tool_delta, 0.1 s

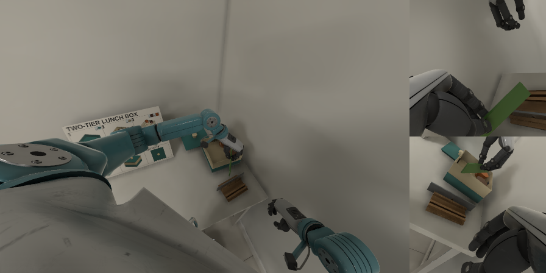R 245 548 106, 0 100 0, -9 0 100, 18, tips 15 30 124, 21 63 125, 4 63 125. L 122 526 344, 3 100 -1, -97 3 25, 0, tips 15 -39 124, 21 -54 125, 4 -53 126. Base. Head 32 48. Camera 1443, 0 75 67, 100 0 0

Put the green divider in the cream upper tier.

R500500500500500500501t500499500i500501500m500500500 L477514494500499481501t501490497i500506498m500504498 B500500500 E499500
